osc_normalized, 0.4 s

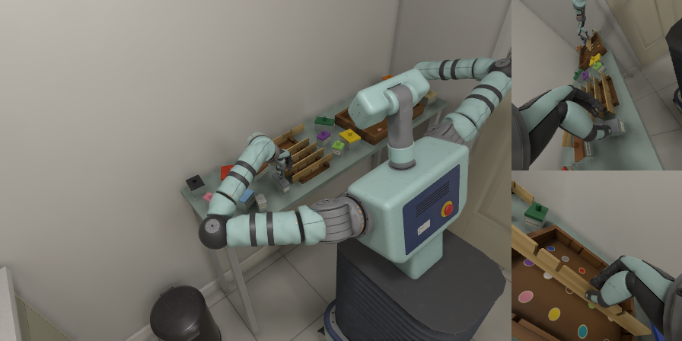R 493 -482 93, 3 17 -99, 100 -6 2, 1, tips 13 30 104, 20 43 106, 5 44 105. L 423 148 142, 0 1 -100, -36 93 1, 26, tips 12 -20 105, 20 -59 105, 5 -58 106. Base. Camera -304 648 978, 65 -35 -68, -57 -81 -13

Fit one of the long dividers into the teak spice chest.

[0.007, 0.004, -0.054, 0.003, -0.025, -0.059, 0.99, 0.000, 0.000, 0.000, 0.000, 0.000, 0.000, 0.000, 0.000, 0.000, 0.000, 0.000, 0.000, 0.000, 0.000, 0.000, 0.37, 0.000, 0.000, 0.000, 0.000, 0.000, 0.000, 0.000, 0.000, 0.000, 0.000, 0.000, 0.000]
